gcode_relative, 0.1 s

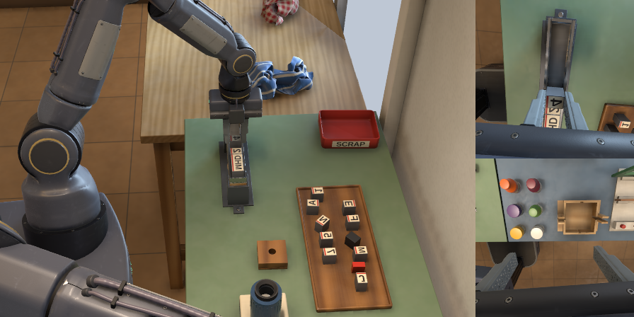R 347 -459 1127, 0 0 -100, 0 -100 0, 110. L 423 363 899, 0 0 -100, 100 -7 0, 25. Base. Camera 271 -749 1912, 10 71 -69, 99 -14 0

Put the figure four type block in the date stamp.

T2 G91 G1 X0.0 Y-0.5 Z-4.2 A0.0 B0.0 C0.0 S20.1
